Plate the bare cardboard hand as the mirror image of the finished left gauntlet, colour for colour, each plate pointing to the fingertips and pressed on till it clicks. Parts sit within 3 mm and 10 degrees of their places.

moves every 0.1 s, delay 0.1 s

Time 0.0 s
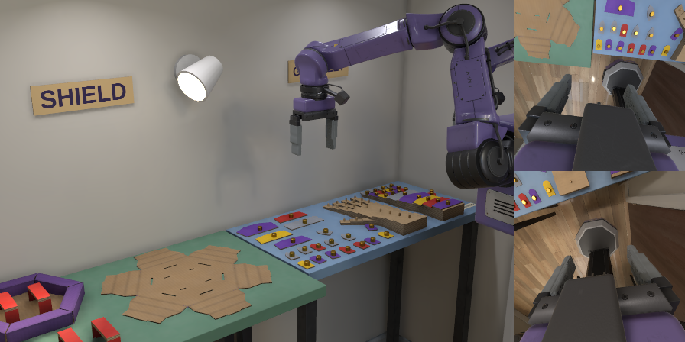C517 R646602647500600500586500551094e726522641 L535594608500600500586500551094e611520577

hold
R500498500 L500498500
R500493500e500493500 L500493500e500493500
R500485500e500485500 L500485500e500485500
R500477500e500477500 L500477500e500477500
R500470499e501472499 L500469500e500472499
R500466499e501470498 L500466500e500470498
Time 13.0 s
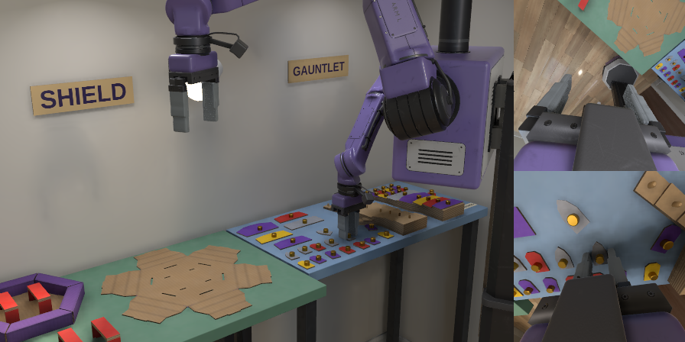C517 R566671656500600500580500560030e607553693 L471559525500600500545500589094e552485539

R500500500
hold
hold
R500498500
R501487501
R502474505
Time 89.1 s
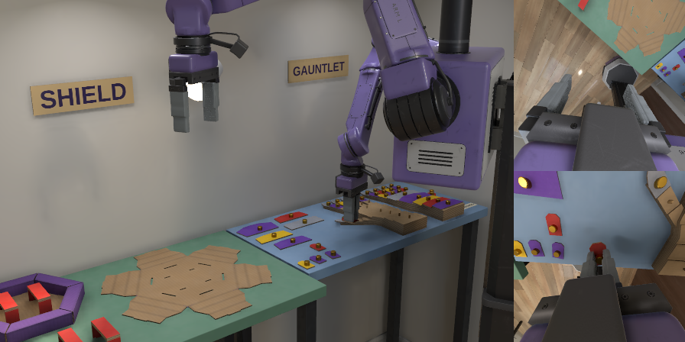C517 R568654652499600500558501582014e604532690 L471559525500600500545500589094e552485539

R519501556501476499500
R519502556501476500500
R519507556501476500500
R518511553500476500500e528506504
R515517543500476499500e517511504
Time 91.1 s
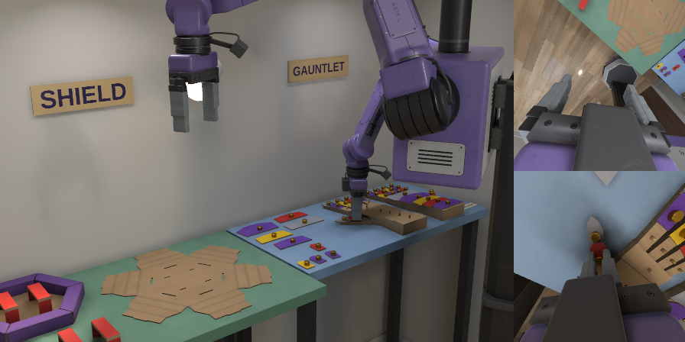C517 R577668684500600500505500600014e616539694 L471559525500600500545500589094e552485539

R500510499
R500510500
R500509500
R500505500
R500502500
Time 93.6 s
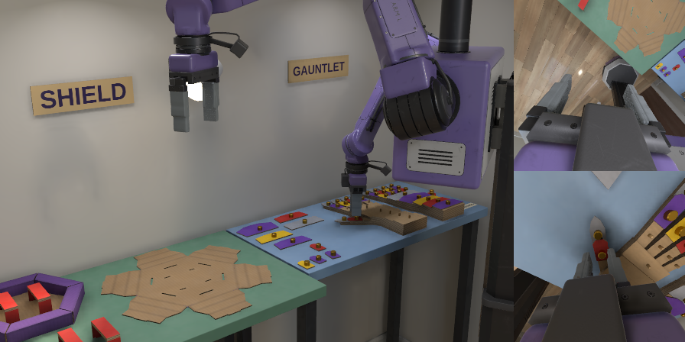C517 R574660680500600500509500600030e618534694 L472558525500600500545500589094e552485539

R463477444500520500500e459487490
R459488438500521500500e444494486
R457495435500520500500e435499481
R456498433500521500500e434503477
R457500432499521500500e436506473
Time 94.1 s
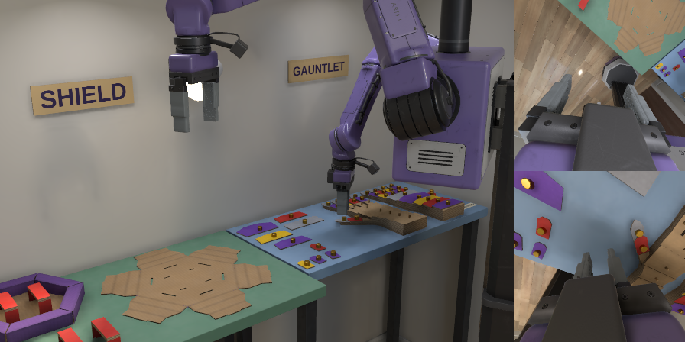C517 R560654657500600501535499594030e598531687 L471559525500600500545500589094e552485539

R457500432499521500500e438508468
R456501432499521501500e441508464
R456501432499521501500e445509461
R456502433499521501500e448511456
R457507434499521500500e451516453
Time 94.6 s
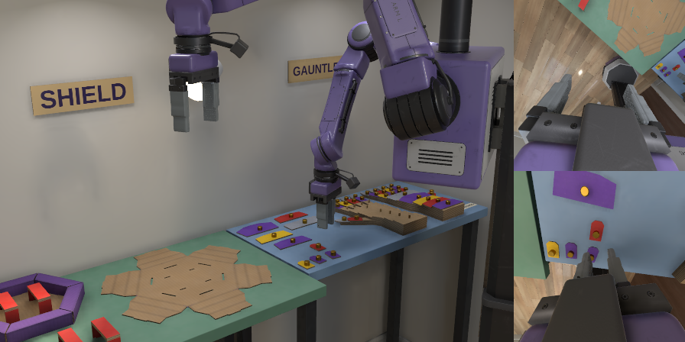C517 R544655631500600501560499580030e575534673 L471559525500600500545500589094e552485539

R458514436499521500500e455523452
R466522447499521501500e463528457
R475527462499521501500
R486523478500516501500
R493515490
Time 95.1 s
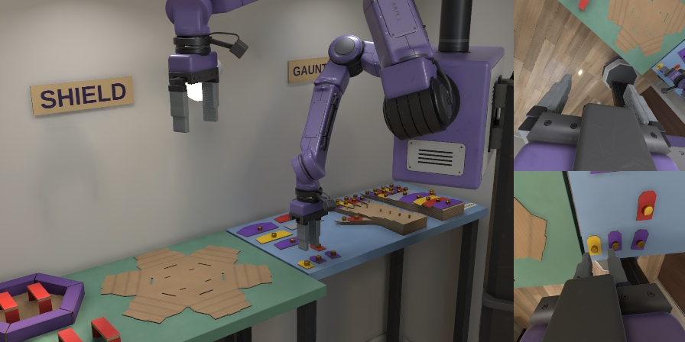C517 R532662612501600500579499561030e562543657 L471559525500600500545500589094e552485539

R497507497500504501500
hold
hold
hold
hold
R501514501
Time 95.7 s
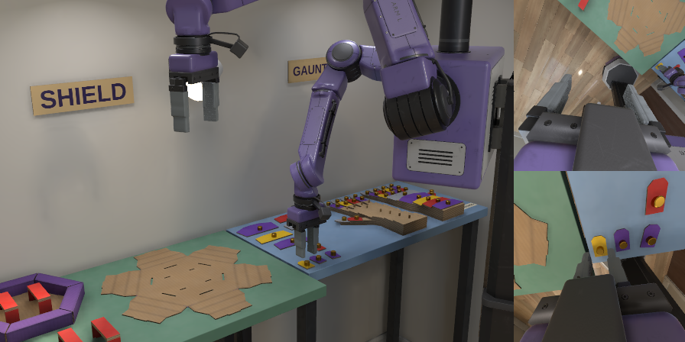C517 R531664611500600500581500558030e561544655 L471559525500600500545500589094e552485539

R501526502500501500500
R501527501
R500518501
hold
hold
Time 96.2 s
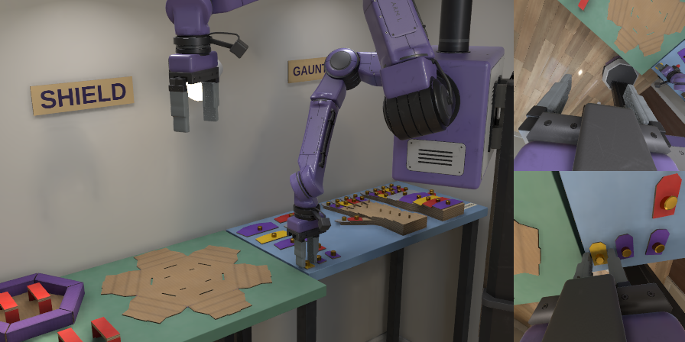C517 R531671611500600500582500558030e560550653 L471559525500600500545500589094e552485539

hold
R500500500500500500480
hold
hold
hold
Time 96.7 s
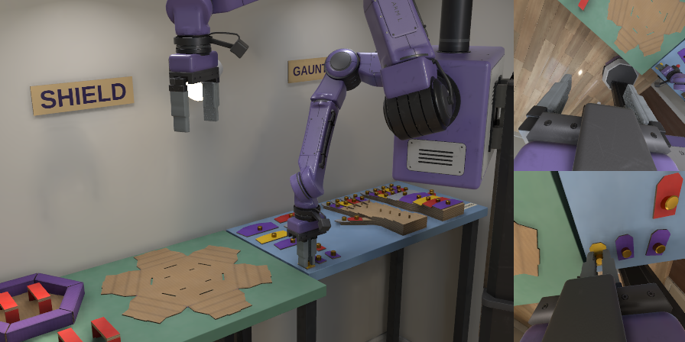C517 R531671611500600500582500557014e560550653 L471559525500600500545500589094e552485539

R500498500e502501504
R500488501
R502475504
R509463515
R518458528500501500500e522461529
R527463542500502500500e530463536
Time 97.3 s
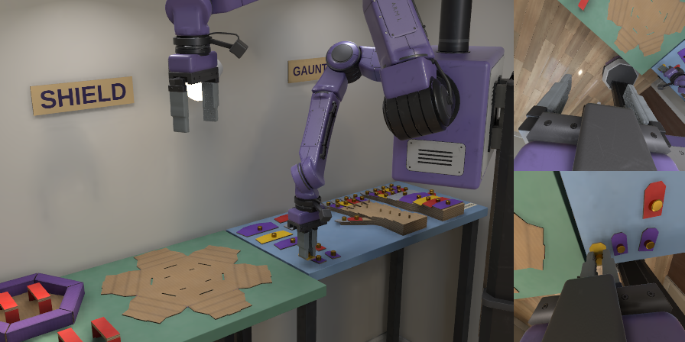C517 R533662615500600500582500557014e563542658 L471559525500600500545500589094e552485539

R533473552e537469541
R536485559500503499500e541478542
R538493561e543485541
R538498562500503499500e545488538
R539500562e548491536
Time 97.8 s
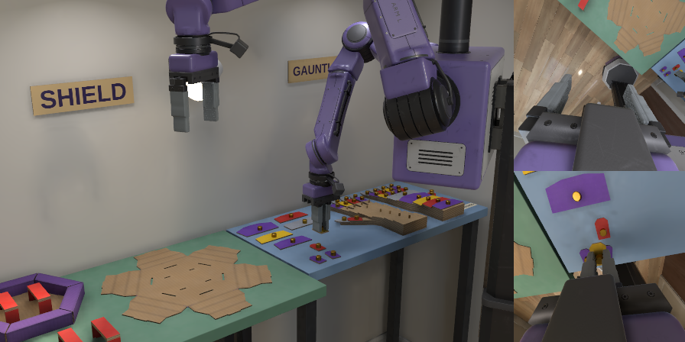C517 R546655637500600500584500555014e578532675 L471559525500600500545500589094e552485539

R539500561500503500500e551493533
R539500561e554494531
R539500562500503500500e555495527
R539500562e556497523
R539500562501502499500e557498519
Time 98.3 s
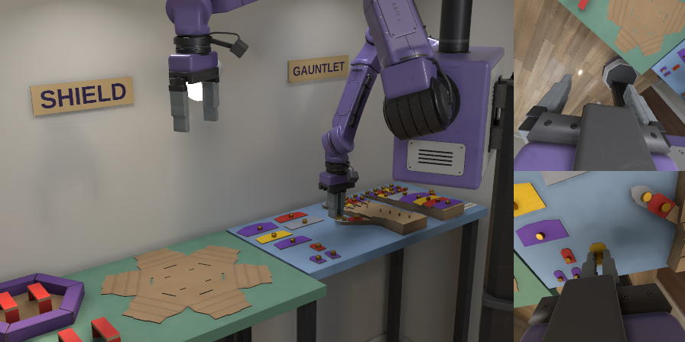C517 R560655662499600499585501552014e598530687 L471559525500600500545500589094e552485539

R539500562501502499500e559500516
R538500562501503499500
R539500562
R538500562500503500500e553505505
R539500563e553509503
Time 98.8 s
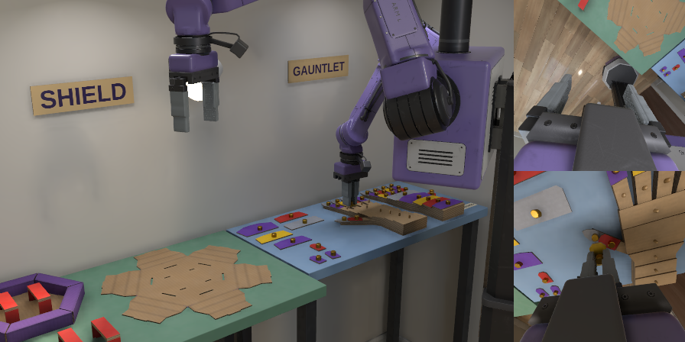C517 R573655684500600500587500549014e616530692 L471559525500600500545500589094e552485539

R538500563501502500500e550512501
R539501563501502500500e544514499
R539503562501503499500e538516498
R537507560e531519498
R531511550500502499500e523522499
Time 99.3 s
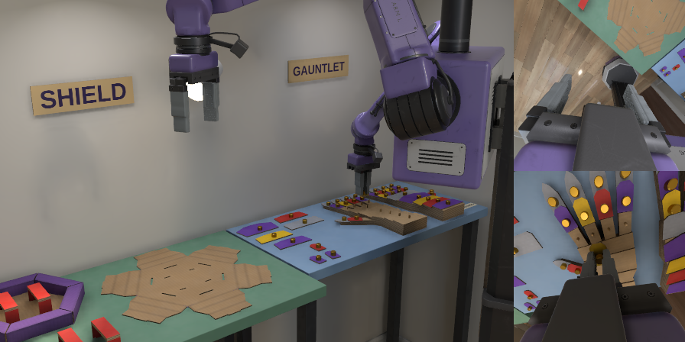C517 R588656711500600500589500546014e638536693 L472559525500600500545500589094e552485539

R523514538500502500500e516523500
R515512523
hold
hold
hold
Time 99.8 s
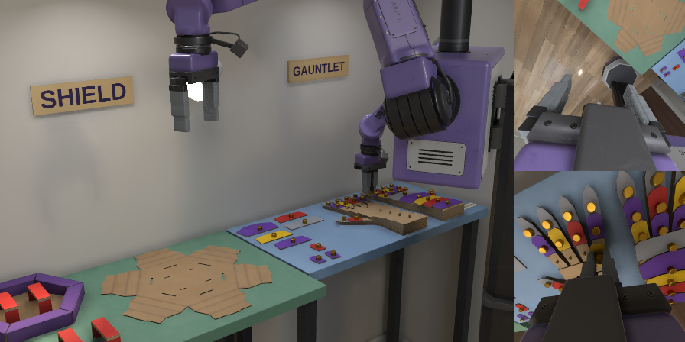C517 R594660721500600500589500545014e643542693 L471559525500600500545500589094e552485539

hold
hold
R500509500
R500517500500501500500
R500521500
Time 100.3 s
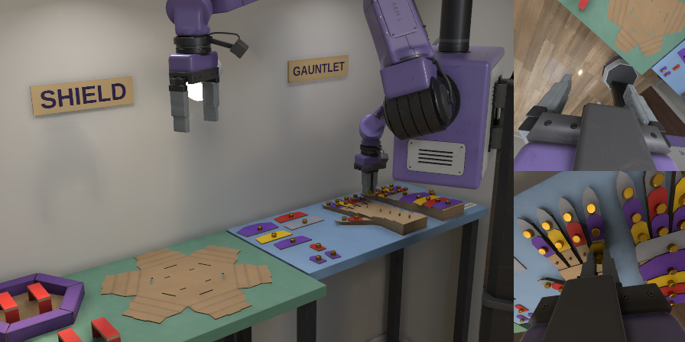C517 R594662721500600500590500544014e642543694 L471559525500600500545500589094e552485539

R499519500
R499515500
R499512500
R500510500
R500510500
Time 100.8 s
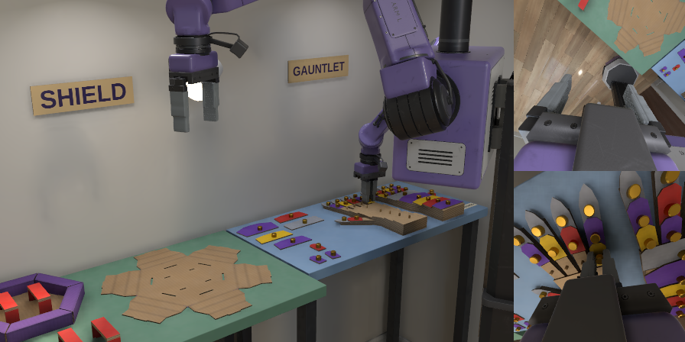C517 R594667721500600500590500544014e638546695 L471559525500600500545500589094e552485539

hold
hold
R500505500
R500502500e506503499
hold
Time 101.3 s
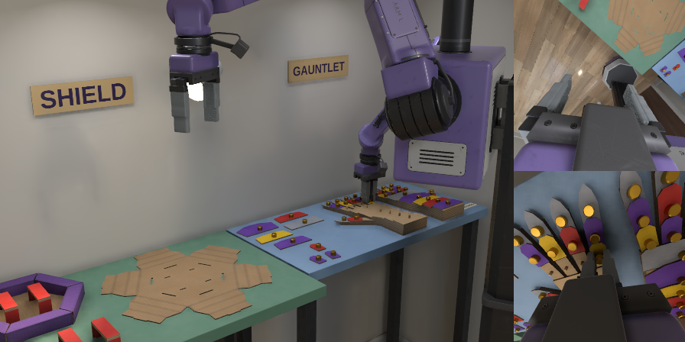C517 R594668721500600500590500544014e637546695 L472559524500600500545500589094e552485539

R500501500
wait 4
R500500500
hold
hold
hold
R500500500500500500510
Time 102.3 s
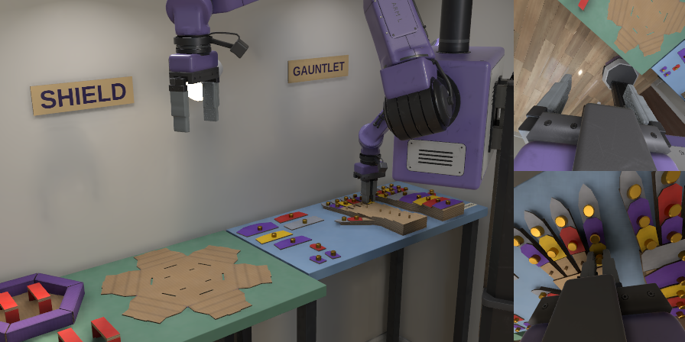C517 R594668721500600500590500544014e638546695 L471559525500600500545500589094e552485539

R500500500500500500509
hold
hold
R500496500
R500485499
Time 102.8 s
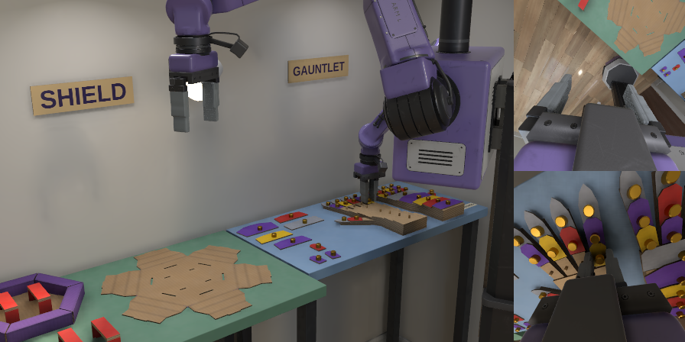C517 R594667721500600500590500544023e638546695 L471559525500600500545500589094e552485539

R496473491500500500507
R488465476
R480465459
R475473446e488466498
R472483439e480475500
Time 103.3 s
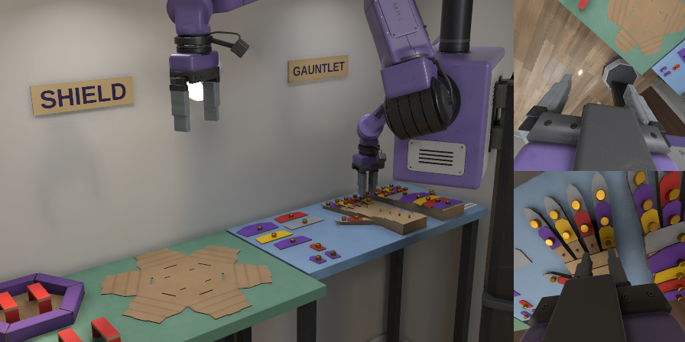C517 R589656711500600500590500544030e641538693 L472558525500600500545500589094e552485539

R470492434e475485502
R468497433e468491504
R468500432e461493504
R467500432e455495503
R467500432e449496500
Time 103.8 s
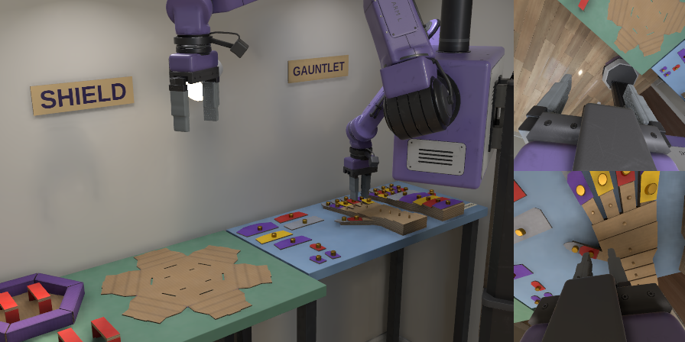C517 R578654686500600501590499544030e628533694 L472558525500600500545500589094e552485539

R466500432e443498497
R467501431e440500494
R467501431499499500500e437502490
R468501431e437504486
R467500431e438506482
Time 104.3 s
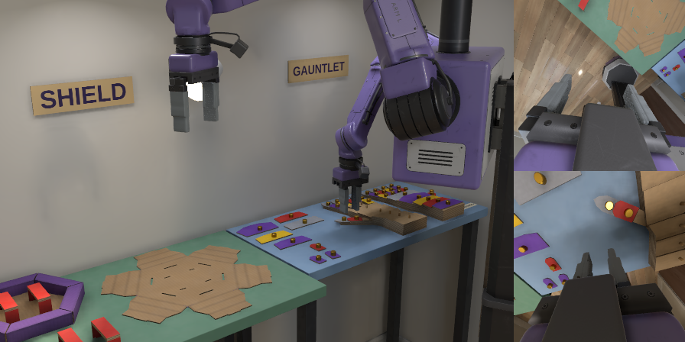C517 R566654659501600501590499544030e605532690 L471559525500600500545500589094e552485539

R467501432e438508477
R467504433e439511473
R468511435e440516469
R471518441e445524467
R478525454e456527471
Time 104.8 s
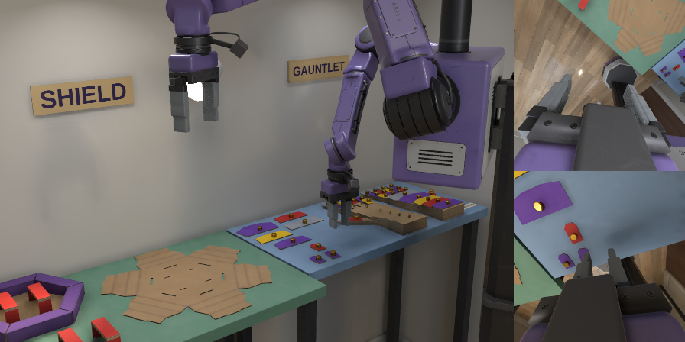C517 R554657634501600500589499545030e581537679 L471559525500600500545500589094e552485539

R485525470e471526480
R492518484
hold
R499504498500499501500
hold
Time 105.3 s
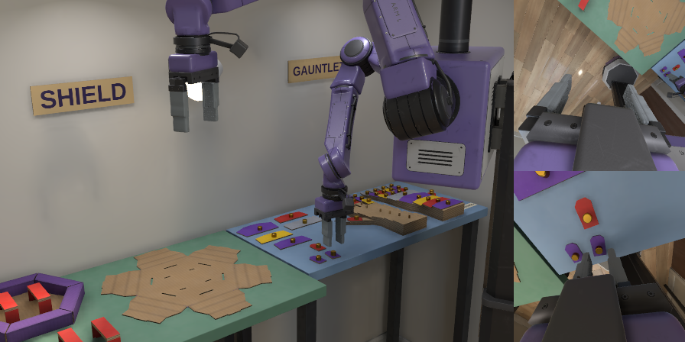C517 R551663626501600500589499545030e574544674 L471559525500600500545500589094e552485539

hold
R499500501
R499505501500501500500
R499518501
R499527501500502500500
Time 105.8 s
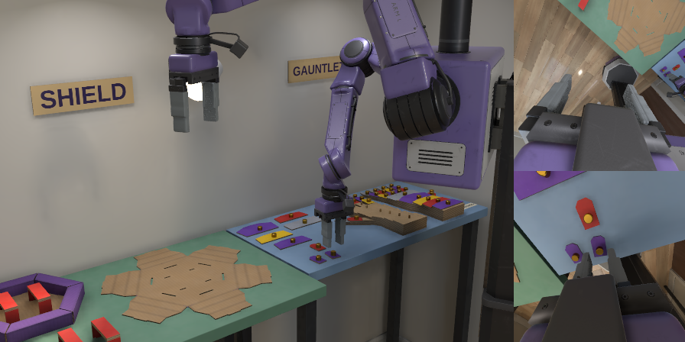C517 R551665626500600500589500545030e573545673 L471559525500600500545500589094e552485539

R499524500
R499515500
hold
hold
hold
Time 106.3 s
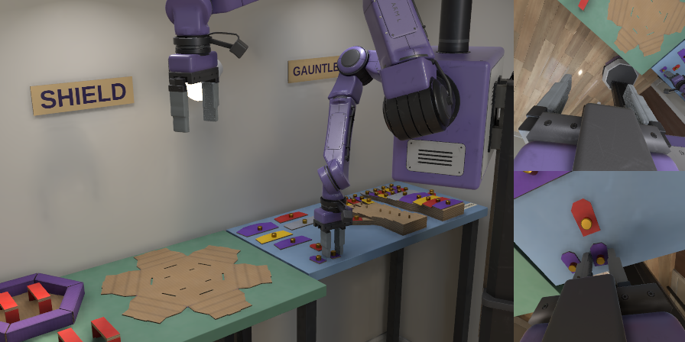C517 R550671626500600500590500544030e572550672 L471559525500600500545500589094e552485539

R500500500500500500480
hold
hold
hold
R500495500
R501483501
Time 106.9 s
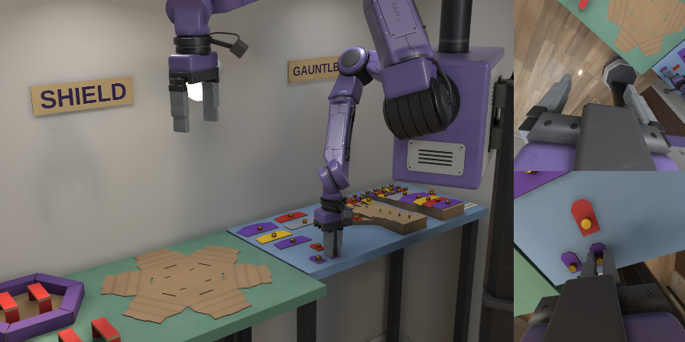C517 R550671626500600500590500544014e572550672 L471559525500600500545500589094e552485539

R504470508e514476512
R510460522500499500500
R517459538
R523467553500498500500
R528478562500498500500e558475532
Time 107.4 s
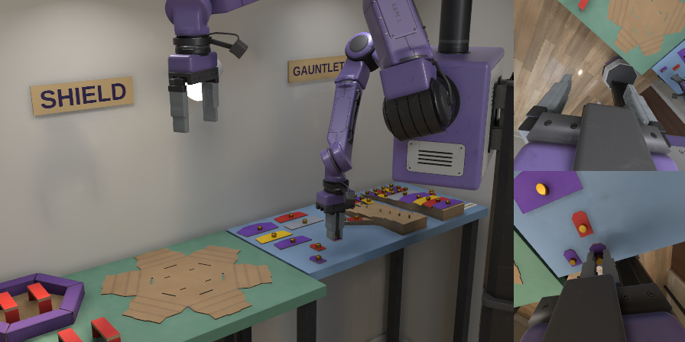C517 R554658635500600500589500545014e582538680 L471559525500600500545500589094e552485539

R531489566e563485531
R532495568500498499500e564491527
R532499569500498499500e564495522
R532500570500497499500e563497517
R532500571e563499513
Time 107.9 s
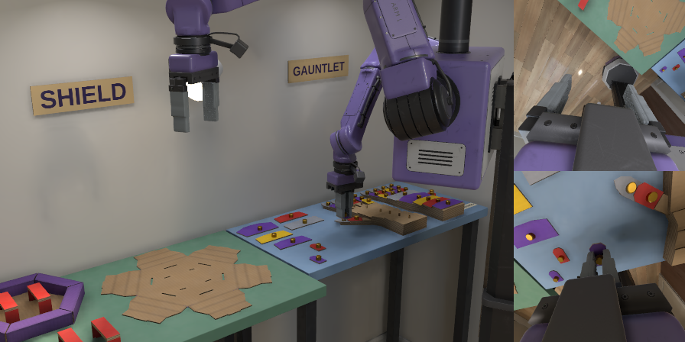C517 R565655662500600500588500547014e607533691 L471559525500600500545500589094e552485539

R532500571501497500500e561502509
R533501571e558505505
R533501571501497500500e554508502
R533501572e550510499
R532501572501498499500e544513498
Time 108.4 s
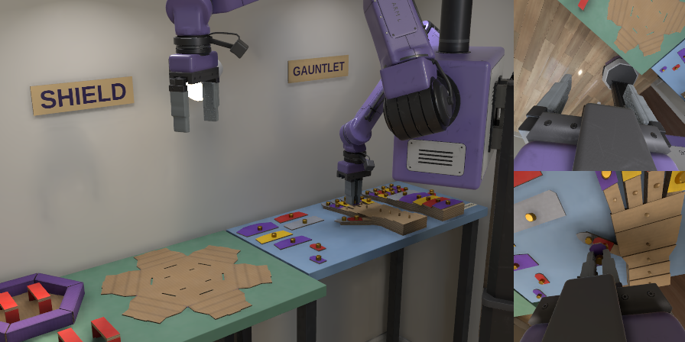C517 R576655689499600500586501550014e630535694 L471559525500600500545500589094e552485539

R532504571501498499500e538516497
R530508565500498499500e528519498
R525513554500497499500e515521500
R518515539
R511511523
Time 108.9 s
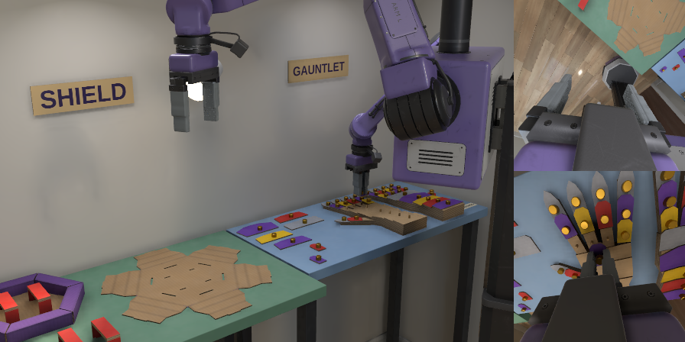C517 R585658712500600499585500553014e640541694 L472558525500600500545500589094e552485539

hold
hold
hold
hold
hold
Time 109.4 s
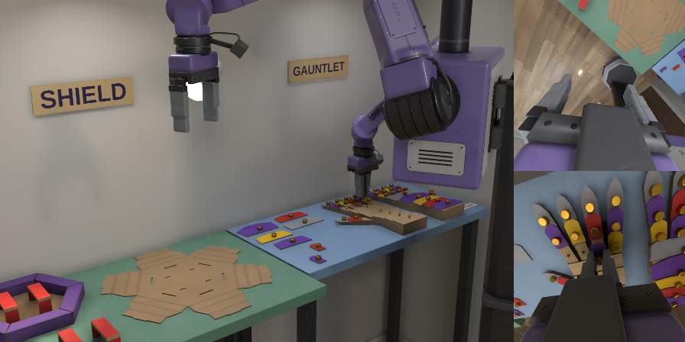C517 R587660716500600500585500553014e640543694 L471559525500600500545500589094e552485539

R499509501
R498517501
R498521501
R498519500
R499515500
R500512499
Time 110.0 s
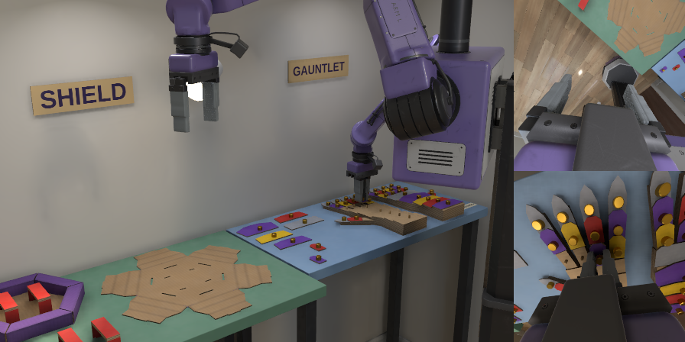C517 R587666716501600500585499553014e633545695 L471559525500600500545500589094e552485539

R500510499
R500510499
hold
hold
R500506500
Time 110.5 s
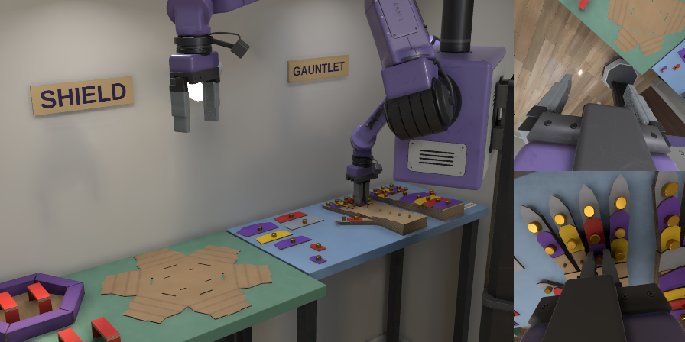C517 R587668716500600501585499553014e631545695 L472559524500600500545500589094e552485539

R501503499
R501502499
hold
hold
hold
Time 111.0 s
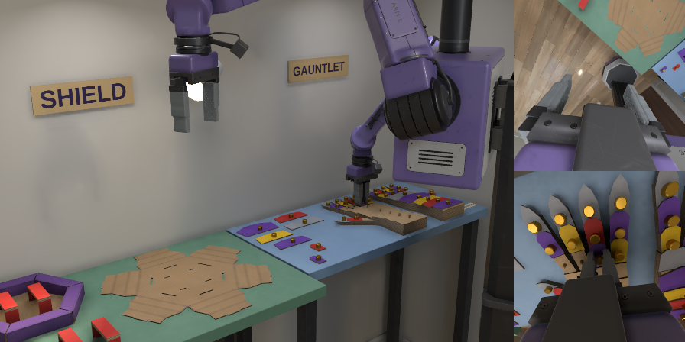C517 R587668716500600500585500553014e632545695 L472559525500600500545500589094e552485539

hold
hold
R500500500500500500500
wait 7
R500500500500500500510
R500500500500500500509
hold
hold
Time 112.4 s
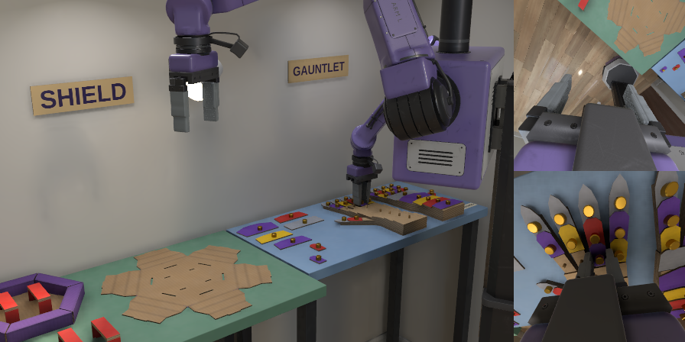C517 R587668716500600500585500553023e632545695 L471559525500600500545500589094e552485539

R500497500
R499487498
R497476493500500500507
R489468478e516485496
R480468461500499500500e508479496
R473475446e491477498
